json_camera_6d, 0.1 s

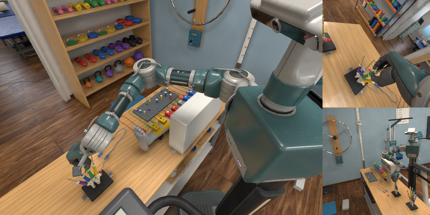R -307 231 649, -1 72 69, -98 -15 14, 15, tips 15 32 124, 21 63 125, 4 62 125, -13 58 122, -28 60 109. Base. Camera 1577, -1 -73 -68
{"arm": {"position": [-0.307, 0.231, 0.649], "rotation": [-0.204, 0.677, -0.707, -0.979, -0.152, 0.137], "gripper": 0.015, "thumb": [0.015, 0.032, 0.124], "index": [0.021, 0.063, 0.125], "middle": [0.004, 0.062, 0.125], "ring": [-0.013, 0.058, 0.122], "little": [-0.028, 0.060, 0.109]}, "base": [0.000, 0.000, 0.000]}

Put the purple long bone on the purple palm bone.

{"arm": {"position": [-0.307, 0.230, 0.649], "rotation": [-0.204, 0.677, -0.707, -0.979, -0.152, 0.137], "gripper": 0.016, "thumb": [0.015, 0.032, 0.124], "index": [0.021, 0.063, 0.125], "middle": [0.004, 0.063, 0.125], "ring": [-0.013, 0.062, 0.122], "little": [-0.028, 0.065, 0.109]}, "base": [0.000, 0.000, 0.000]}
